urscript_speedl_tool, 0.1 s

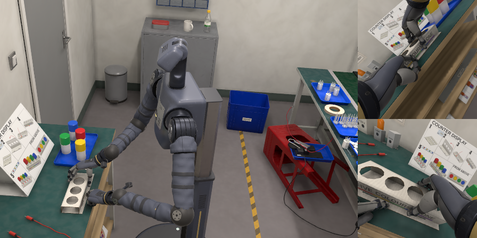R -398 1309 1452, -27 94 -21, -96 -27 2, 81, tips 15 0 126, 21 97 127, 4 95 126, -12 95 122, -28 95 107. L -305 1353 1344, -27 95 17, 82 32 -48, 0, tips 33 -78 95, 29 -110 121, 5 -40 64, -10 -38 59, -22 -37 54. Base. Camera 1342, 4 53 85, 100 -7 0

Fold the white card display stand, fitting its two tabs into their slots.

speedl(in_tool([0.002, 0.000, -0.010, 0.00, 0.00, 0.00]), a=5) # right
rq_move(81) # right
set_thumb([0.000, 0.000, 0.000]) # right
set_index([0.000, 0.000, 0.000]) # right
set_middle([0.000, 0.000, 0.000]) # right
set_ring([0.000, 0.000, 0.000]) # right
set_little([0.000, 0.000, 0.000]) # right
speedl(in_tool([0.000, 0.000, 0.000, 0.00, 0.00, 0.00]), a=5) # left
rq_move(255) # left
set_thumb([0.000, 0.000, 0.000]) # left
set_index([0.000, 0.000, 0.000]) # left
set_middle([0.000, 0.000, 0.000]) # left
set_ring([0.000, 0.000, 0.000]) # left
set_little([0.000, 0.000, 0.000]) # left
set_base([0.000, 0.000, 0.00])
